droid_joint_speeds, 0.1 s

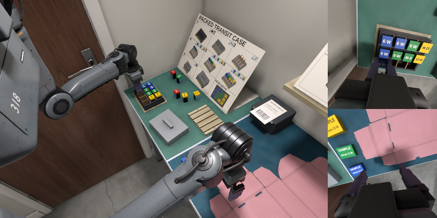R joints -2 -1 -10 103 -5 -102 15, 414 -168 134, 0 0 -100, 0 -100 0, 94. L joints -8 -5 31 98 13 -89 -38, 316 431 50, 0 0 -100, 11 -99 0, 23. Torso joints 596. Base. Camera 239 -351 739, 15 64 -75, 92 -37 -13

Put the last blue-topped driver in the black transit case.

[0.00, 0.00, 0.00, 0.00, 0.00, 0.00, 0.00, 0.00, 0.00, 0.00, 0.00, -0.02, 0.00, 0.02, 0.00, 0.64, 0.000, 0.000, 0.000, 0.00]
